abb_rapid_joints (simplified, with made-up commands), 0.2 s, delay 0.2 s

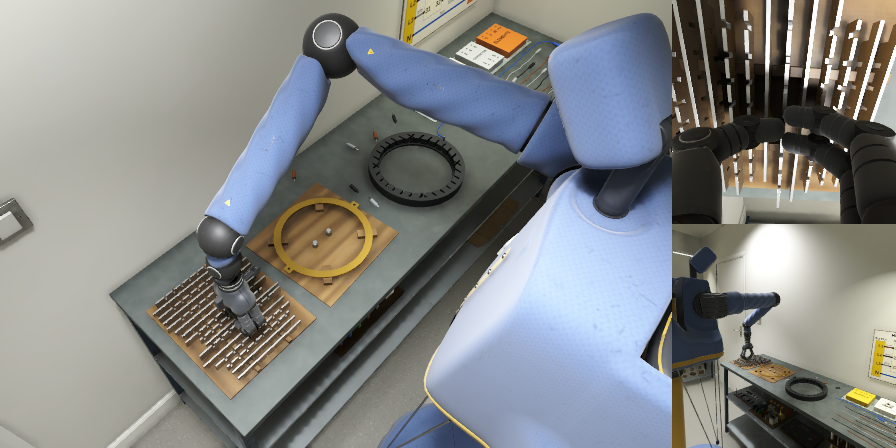R joints 99 -8 -124 94 -54 6 14, 629 231 46, 0 0 -100, -100 4 0, 0, tips 0 -11 159, 15 9 160, -15 9 160. Torso joints 778. Camera 45 555 1233, 40 -47 -79, -76 -65 0
MoveAbsJ [98.9,-8.2,-123.9,94.0,-54.4,6.0,13.8], v10, fine, tool0;
g_MoveTo 0.0;
Set_thumb [0.0,-10.7,158.8];
Set_index [15.2,8.8,160.0];
Set_middle [-15.2,8.7,160.0];
Set_torso [778.1];

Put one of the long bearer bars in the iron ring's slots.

MoveAbsJ [101.9,-5.0,-122.4,98.3,-55.4,6.8,14.3], v150, fine, tool0;
Set_thumb [0.0,-4.1,154.3];
Set_index [15.2,2.9,156.7];
Set_middle [-15.2,2.8,156.8];
Set_torso [777.1];
